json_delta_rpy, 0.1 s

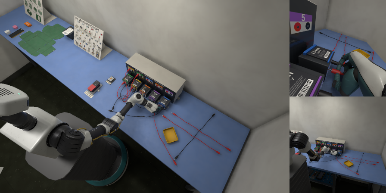R 555 -402 25, 33 -35 -88, -23 -93 28, 1, tips 18 35 106, 21 57 108, 6 45 63, -10 43 56, -22 42 51. Base. Camera 39 -580 1207, 42 25 -87, 46 -89 -3

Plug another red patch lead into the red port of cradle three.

{"arm": {"position": {"x": 1.6, "y": -0.3, "z": 0.4}, "grip": 0.00, "thumb": {"thumb_x": 0.4, "thumb_y": 2.2, "thumb_z": -1.0}, "index": {"index_x": 0.6, "index_y": -1.7, "index_z": -1.7}}}
